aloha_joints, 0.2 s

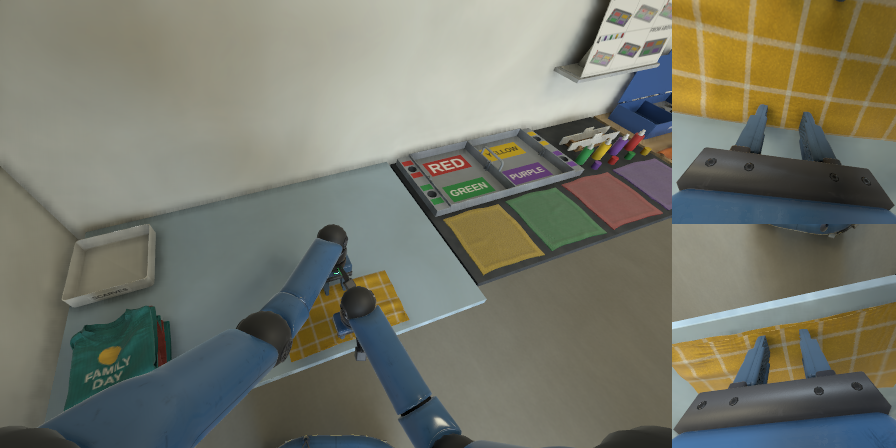R joints -27 1 95 -1 -89 9, 430 -39 35, 12 4 -99, -32 95 0, 41. L joints -22 34 47 3 -85 40, 563 4 34, -8 -2 -100, -31 95 0, 44. Torso joints 737. Base. Head 0 50. Camera 107 0 879, 64 0 -76, 0 -100 0
[-0.391, 0.595, 0.824, 0.052, -1.483, 0.703, 0.47, -0.477, 0.023, 1.657, -0.020, -1.556, 0.154, 0.44, 0.737, 0.000, 0.000, 0.000, 0.000, 0.871]

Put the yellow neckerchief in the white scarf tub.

[-0.391, 0.598, 0.812, 0.053, -1.475, 0.702, 0.42, -0.476, 0.025, 1.648, -0.019, -1.551, 0.153, 0.44, 0.737, 0.000, 0.000, 0.000, 0.000, 0.873]
